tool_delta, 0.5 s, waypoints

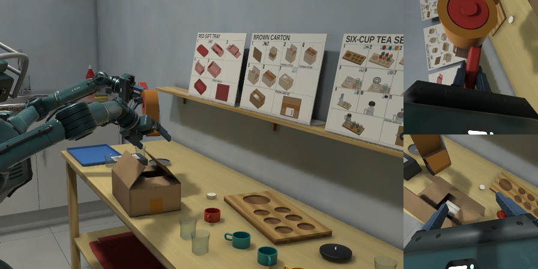R -164 370 1582, 50 64 58, 86 -33 -38, 110. L -216 247 1868, 92 27 -28, -14 90 41, 22. Base. Camera 616, 0 21 98, 100 -1 0

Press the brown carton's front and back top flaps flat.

R500500499500500500500 L500499500501500499478 B457496597
